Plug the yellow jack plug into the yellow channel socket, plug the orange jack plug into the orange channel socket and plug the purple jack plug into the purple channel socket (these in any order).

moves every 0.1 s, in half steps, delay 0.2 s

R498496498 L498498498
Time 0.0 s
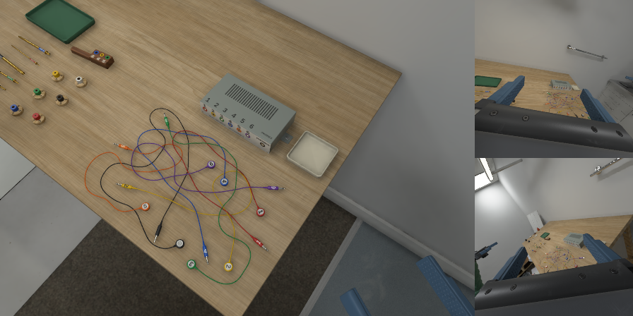C562 R541602270461507592588531535110e554712168 L375598316576508565565495424110e260684232

hold
R492496501500498498500
R487496508502496498500 L498496496
R478496517502494498500
R471496524501490496500
R463494529499488494500e506488530
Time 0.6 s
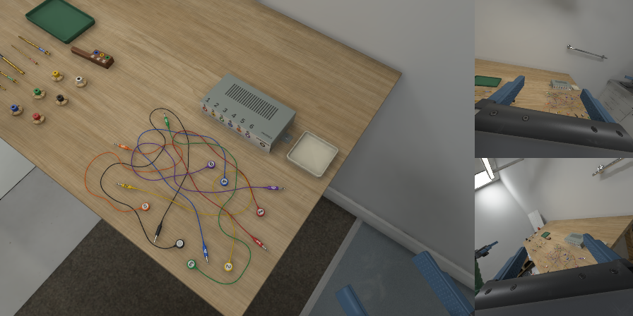C562 R540602271459507591588531537110e555711168 L375598315576508564565495424110e260684232

R456494534501486494500e504486536 L498498498
R444494539501482494500e505486540
R437496544501480492500
R431496549503480490500
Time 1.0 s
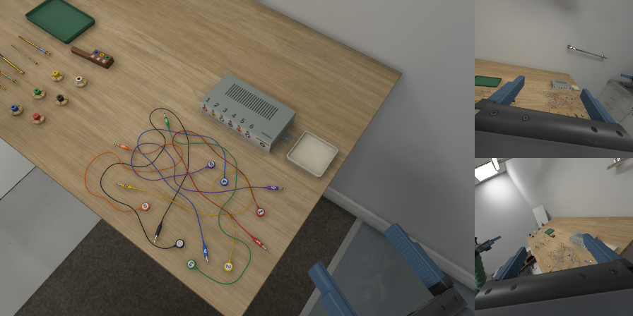C562 R532602279451508587585527545110e556709174 L375598316576508564565495424110e260683232

R425498549503478490500
R416500551503476490500
R412502551501474488500e511468555
R409506549501474488500e513464553
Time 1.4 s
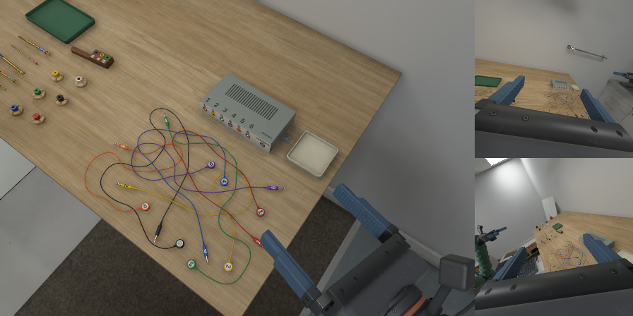C562 R517602289439511578578521559110e558705182 L375598316576508565565495424110e260684232

R403510550502474486500e513460555
R399514549502472486500e509460557
R399518547502472486500e509456557
R401524544502474484500e509452555
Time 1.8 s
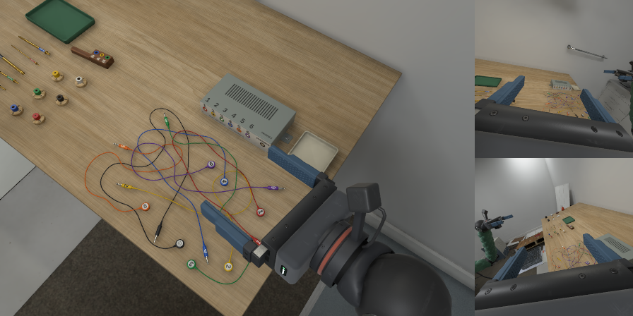C562 R498604301426517566568513572110e560697193 L375598316576508565565495424110e260684232

R406530540500476484500e510452551
R406536536500474484500e508450551
R409542533500476484500e508448549
R419546530498478484500e508448545
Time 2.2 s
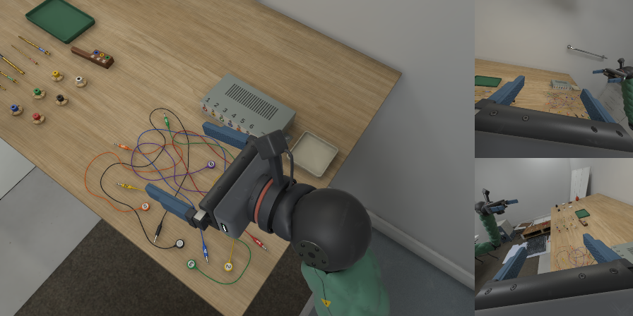C562 R477611311418526550553506584110e563687204 L375598316576508565565495424110e260684232

R425552527498478484500e507446543
R433556526498480484500e509446539
R444560523498482484500e508450535
R452564522498484484500e508450533
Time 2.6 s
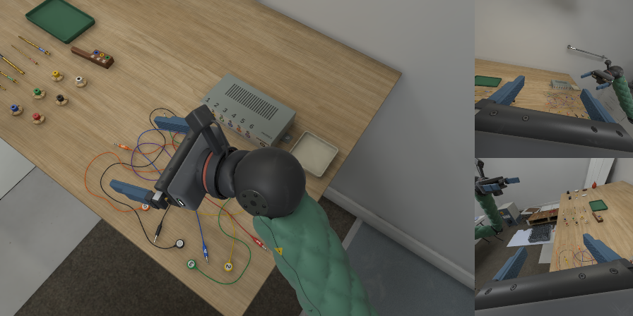C562 R461621317414536536539501592110e566676212 L375598316576508565565495424110e260683232

R462564519498486484500e508452529
R472566516498488484500e505454526
R482566514496490486500e507456521
R488562514497490488500e504460520
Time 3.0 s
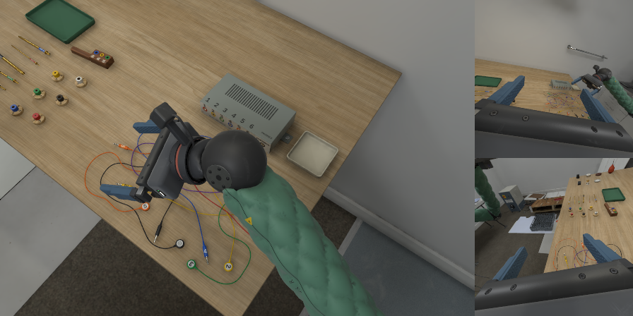C562 R452634322415545527530499596110e568665218 L375598316576508565565495424110e260684233

R494560513497492488500e504458520
R499558510497494488500e504462516
R507554509499496488500e502470514
R509548507499494490500e500474514
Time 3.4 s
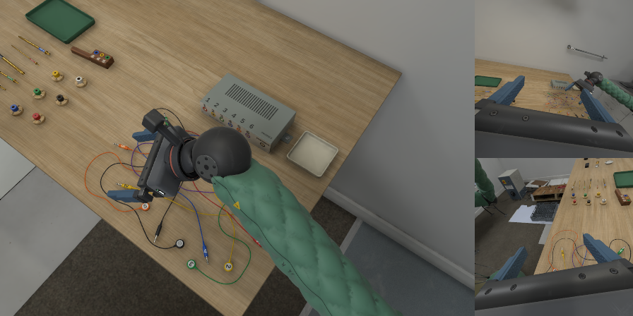C562 R449649326418554519522500598110e571655221 L375598316576508565565495424110e260683232

R511544505499496490500e499478512
R513538504497498492500e499476512
R510532503497498494500e499482510
R510524503499498494500e497488510
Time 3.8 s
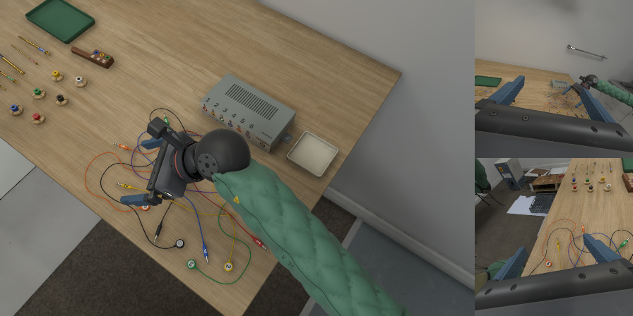C562 R451660327422560515519499598110e573648222 L375598316576508564565495424110e260684232

R508520501e493496511
R506512501500500496500e495496509
Re493498511
R500498498
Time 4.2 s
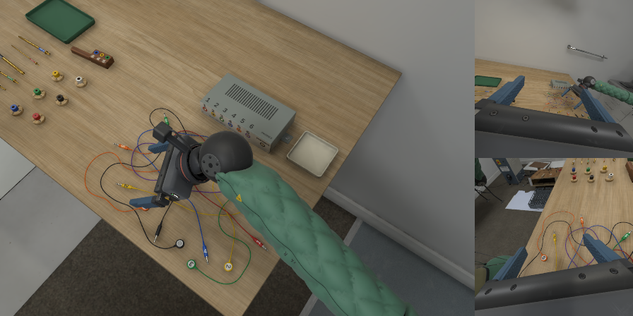C562 R454666328423563514518500598110e574645222 L375598316576508564565495424110e260684232

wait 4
R498496496
R498494496
R498494496
hold
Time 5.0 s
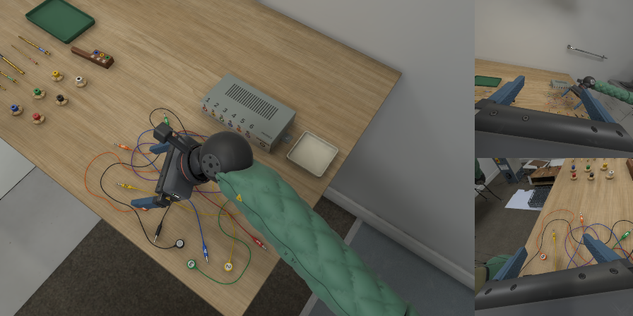C562 R454666328424563514518500598110e574644222 L375598316576508564565495424110e260684233

hold
R498498498500500500460
R492504499500500500460
R484512500500502500460
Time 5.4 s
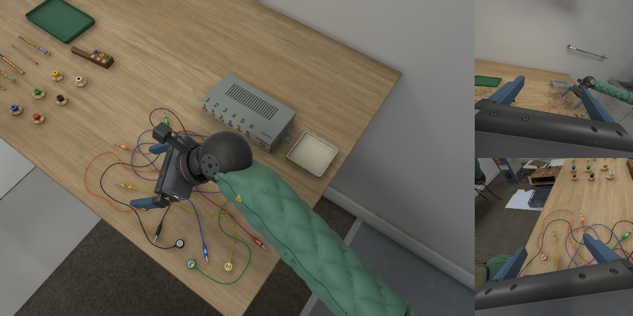C562 R454666328424563514518500598110e574644222 L375598316576508564565495424110e260684233

R476520501500502500460
R470526502500504500460
R466530504500504500466
R466530502502504500500
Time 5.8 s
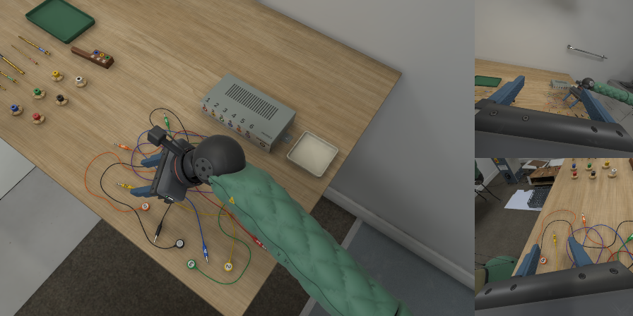C562 R450670329424563514519500598046e573645223 L375598316576508564565495424110e260684232

R468528502502504500500
R470526502500504500500
R476522503
R484514500
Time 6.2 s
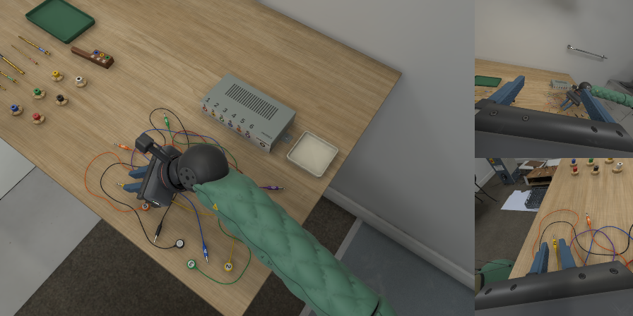C562 R443676330424563517521500598022e570648226 L375598316576508564565495424110e260684233

R492504499
hold
R500496498
hold
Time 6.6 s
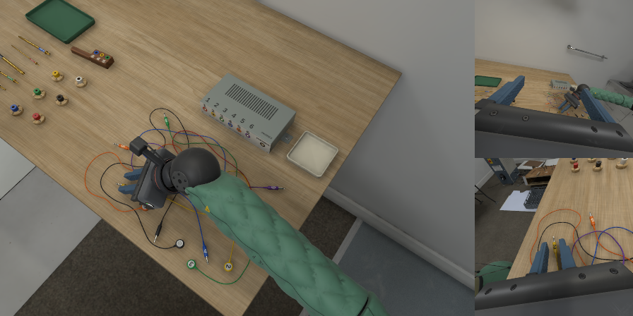C562 R440679330424563517522500597022e568650228 L375598316576508564565495424110e260684233

R500498498
R500502498
R500508498
R500510498
R500508498
R498504498
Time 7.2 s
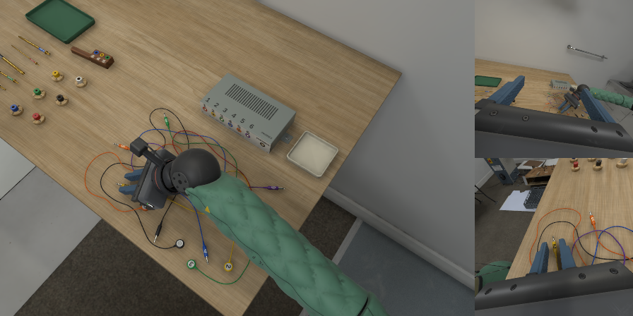C562 R441681330424563517522500597022e568651227 L375598316576508564565495424110e260684232

R498500498
hold
hold
R498500498500500500479
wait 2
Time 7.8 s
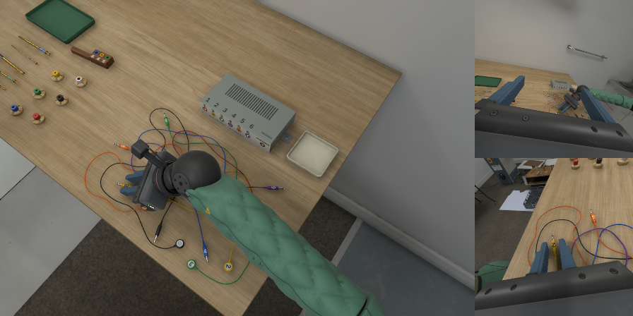C562 R441682330424563517522500597022e568651227 L375598316576508564565495424110e260684233

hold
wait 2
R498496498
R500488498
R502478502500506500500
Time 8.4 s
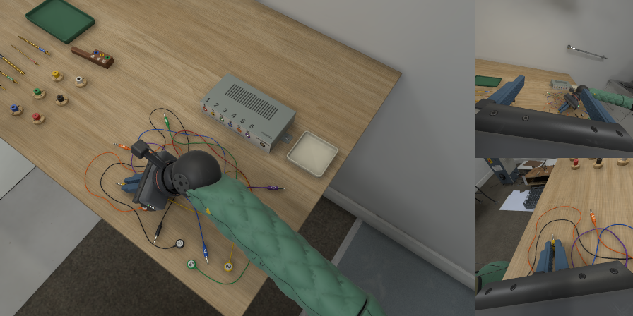C562 R441682330424563517522500597007e568652227 L375598316576508564565495424110e260684232

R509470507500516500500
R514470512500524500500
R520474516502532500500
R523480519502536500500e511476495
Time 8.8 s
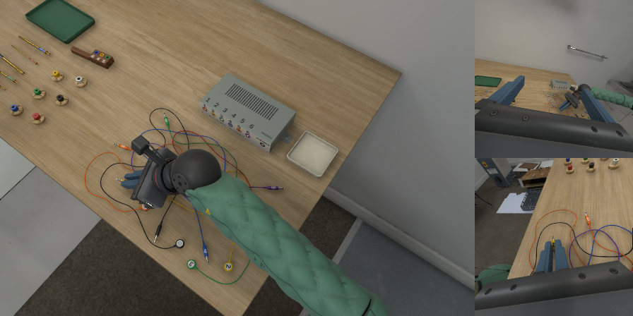C562 R441679331425563521527500596007e569650227 L375598316576508564565495424110e260684233

R523482521500540500500e510476497
R523486521500540500500e504488500
R525490521500540500500
R523492519500538500500
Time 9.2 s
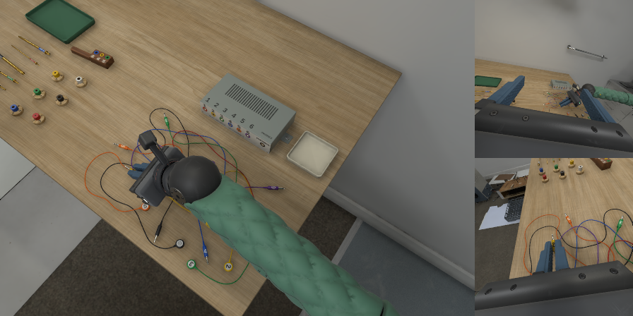C562 R446674336434563541554500584007e572644225 L375598316576508564565495424110e260683232

R523494521500538500500
R523498521500540500500
R523498519500540500500
R523498519500540498500
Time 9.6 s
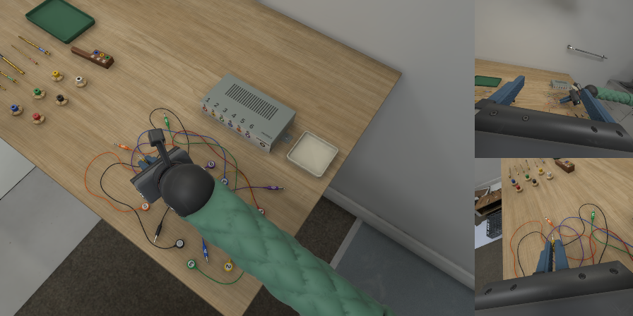C562 R452674341448563558575501566007e573644223 L375598316576508564565495424110e260684233

R525496521502540498500
R525496521502540500500
R525498519500540500500
R525498519500540500500e471518528
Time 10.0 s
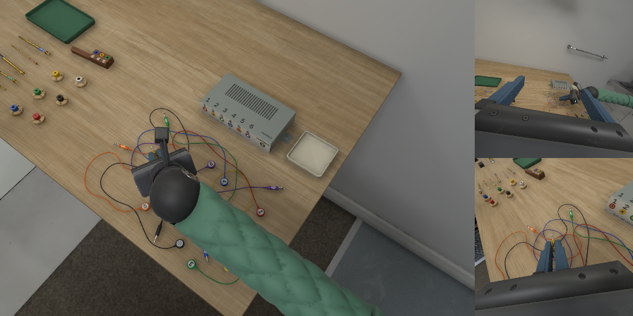C562 R457674345467563570591500543007e571648225 L375598316576508564565495424110e260684233

R523496519500538498500e471514530
R523496519500538498500e470514532
R522498517500540500500
R525496519500540500500
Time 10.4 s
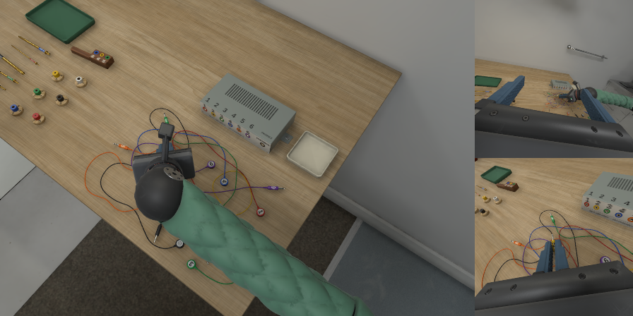C562 R462674350485563576598500519007e567651228 L375598316576508564565495424110e260683232

R525498519500540498500
R525496519500538498500
R525496519500540500500
R525496519500540500500
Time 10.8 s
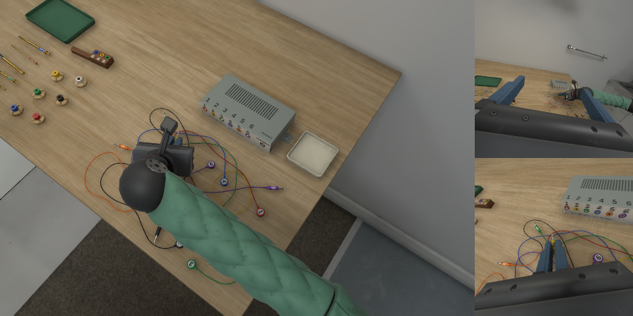C562 R467674354507563577600500490007e561654234 L375598316576508564565495424110e260684232

R524498517500540498500
R522498517500538498500
R525500519500536500500e460498537
R525504521502532500500e472476536
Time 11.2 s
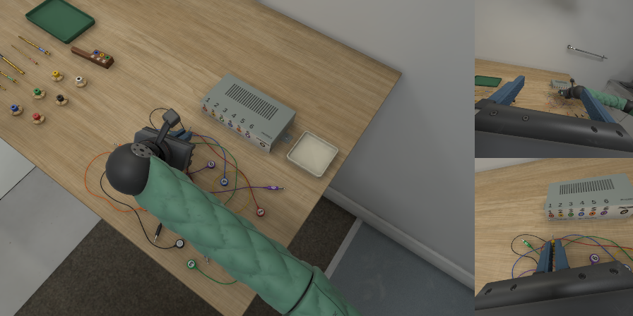C562 R473674359532564570591500459007e554657241 L375598316576508565565495424110e260684232

R525508523500524500500e480464533
R521508522500514500500e489466524
R516506516e494476515
R511504509e495488509
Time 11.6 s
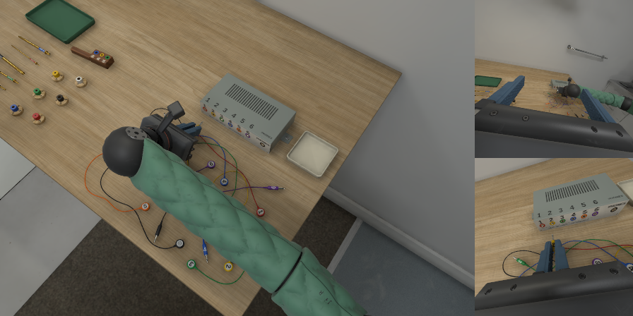C562 R478675364545563563581500442007e549652247 L374598316576508564565495424110e260683232

R506500503e495494507
Re491502507
hold
hold
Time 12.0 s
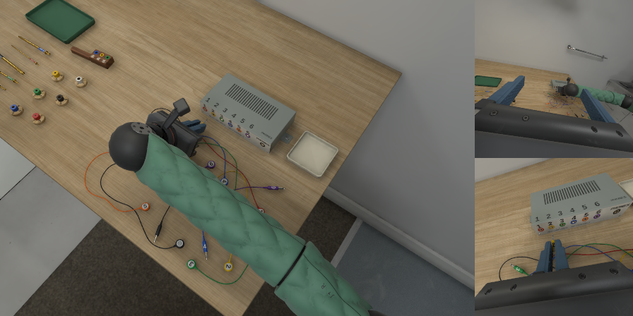C562 R480677366546563562580500441007e549648248 L374598316576508564565495424110e260683232

R504498503
R509498509500498500500
R512498513
R514498514500498500500
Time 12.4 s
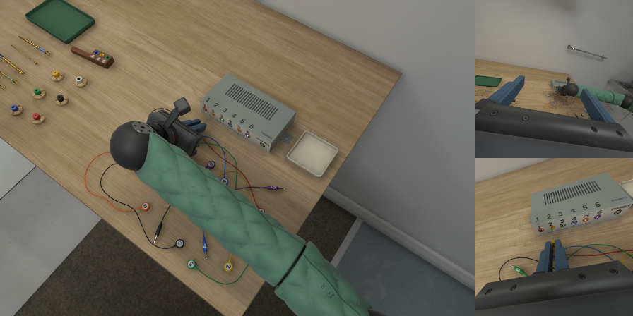C562 R480677367546563562581500441007e549648248 L374598316576508564565495424110e260683232

R511498511
R509496509
R505496505
R504496503
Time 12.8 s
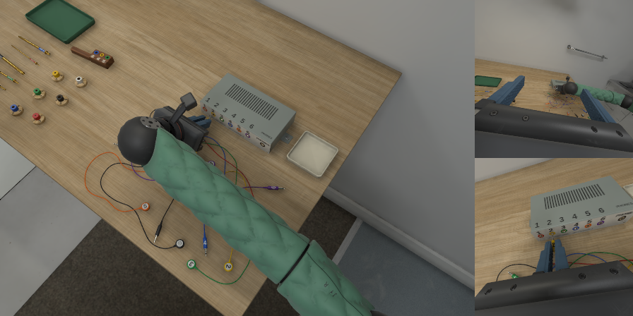C562 R483677370545564563581500442007e550648248 L375598316576508564565495424110e260684232

hold
R502496502
hold
hold
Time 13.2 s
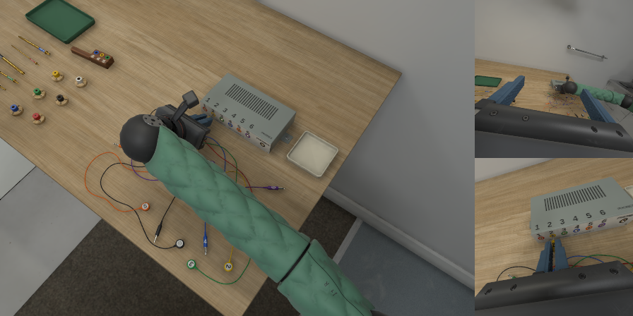C562 R483677371545564563581500442007e550648248 L374598316576508564565495424110e260684232

R502496504
R507496505
R509496509
R509498511
R510498513
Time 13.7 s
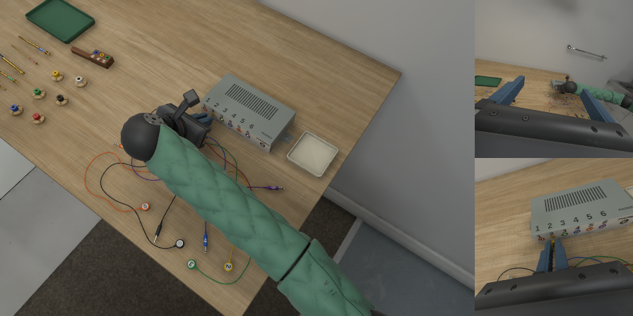C562 R484677371545564563581500442007e549648248 L374598316576508564565495424110e260683232

R512498513
R512496513
hold
hold
